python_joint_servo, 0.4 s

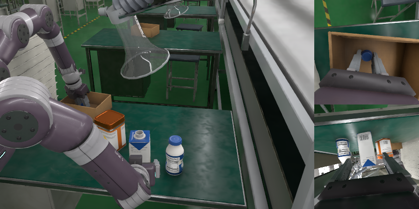R joints -28 63 17 70 -89 -57 34, 442 224 117, -15 87 -47, -99 -17 0, 90. L joints 91 61 15 77 24 12 141, 72 707 21, 8 27 -96, 96 -27 0, 32. Torso joints 800. Camera 591 -374 653, -14 87 -48, 99 15 0
right.servo_j([-0.482, 1.106, 0.301, 1.224, -1.558, -1.002, 0.586])
right.gripper.move(0.090)
left.servo_j([1.586, 1.059, 0.262, 1.352, 0.422, 0.207, 2.455])
left.gripper.move(0.032)
torso.move(0.800)

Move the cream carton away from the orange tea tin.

left.servo_j([1.586, 1.058, 0.257, 1.355, 0.411, 0.209, 2.466])
left.gripper.move(0.046)
